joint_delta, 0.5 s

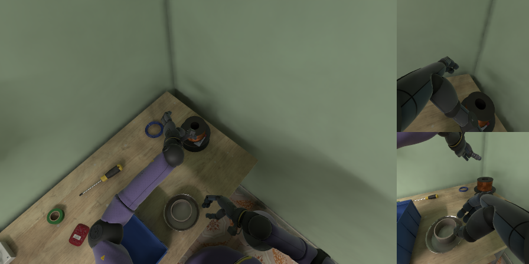R joints 29 8 -51 119 16 -71 71, 397 96 166, -10 70 -71, 99 14 0, 18, tips 17 23 106, 26 57 106, 7 57 106. L joints 77 32 -70 84 30 -62 115, 703 172 258, 48 -52 -71, -73 -68 0, 83, tips 17 31 90, 26 -113 92, 7 -113 92. Torso joints 363. Camera 270 166 1049, 45 -6 -89, -7 -100 3

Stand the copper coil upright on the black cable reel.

R500500500500500500500501t500500500i500500500m500501500 L501502502500506503493500t499500500i500500500m500500500
